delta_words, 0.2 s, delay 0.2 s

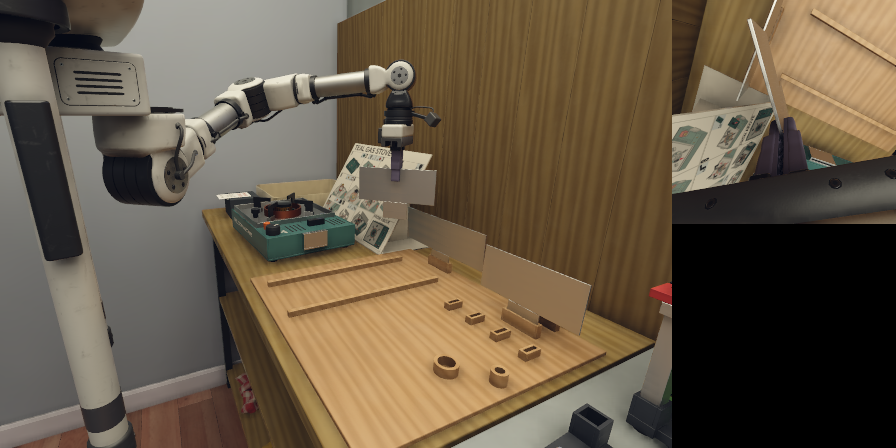R 147 143 876, 1 100 0, -42 0 -91, 2. Base. Camera 1217, 0 29 96, 100 -1 0

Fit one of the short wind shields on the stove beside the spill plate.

R left 79 up 5 away 85 ccw 12 close 2 B500500500
